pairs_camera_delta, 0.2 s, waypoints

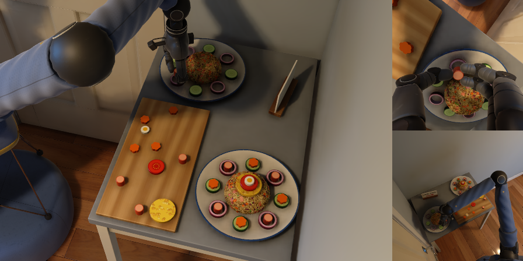R -59 -178 1546, -2 58 81, -26 -79 56, 13, tips 0 -20 158, 15 14 160, -15 16 160. Base. Camera 1181, 2 -60 -80

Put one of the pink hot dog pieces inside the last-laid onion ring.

position x=+0 y=+9 z=+12 grip=-2 thumb thumb_x=+0 thumb_y=+2 thumb_z=-1 index index_x=+0 index_y=+0 index_z=+0 middle middle_x=+0 middle_y=-2 middle_z=-1
